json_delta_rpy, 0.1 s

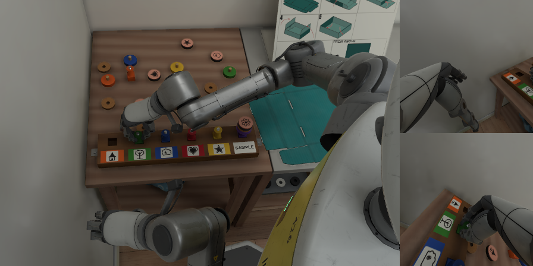R 542 -193 824, 2 1 -100, 87 49 2, 8, tips 17 38 134, 25 62 135, 7 63 135, -11 47 60. L 410 46 926, 19 -29 -94, -86 -51 -2, 104, tips 9 10 133, 25 -112 135, 6 -113 135, -11 -113 131. Base. Camera 202 209 1718, 19 -48 -86, -88 -47 7

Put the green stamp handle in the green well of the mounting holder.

{"right": {"grip": 0.00, "thumb": {"thumb_x": 1.0, "thumb_y": -6.0, "thumb_z": 2.0}, "index": {"index_x": 1.0, "index_y": 2.0, "index_z": 1.0}, "middle": {"middle_x": 0.0, "middle_y": 2.0, "middle_z": 1.0}}}
